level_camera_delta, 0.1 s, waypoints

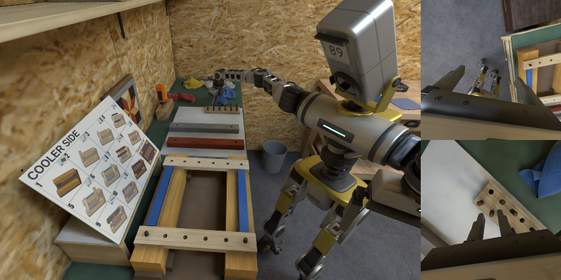R 15 647 1294, -20 97 16, 64 0 77, 28. L 289 348 183, 0 100 0, -86 0 51, 110. Base. Camera 737, -1 60 80, 100 1 0

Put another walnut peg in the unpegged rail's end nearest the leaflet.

R500522500500500500496 L500500500 B500500500
